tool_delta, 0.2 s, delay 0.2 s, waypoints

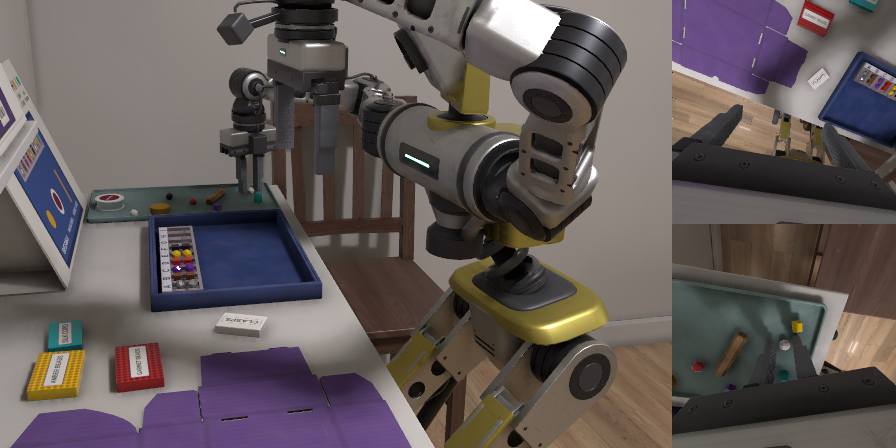R -167 435 1486, 0 100 1, 81 0 58, 24. L -31 194 810, 0 100 0, -40 0 92, 110. Base. Camera 456, 1 33 95, 100 -2 0

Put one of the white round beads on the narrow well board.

R500500500500500499476 L500500500 B500500500
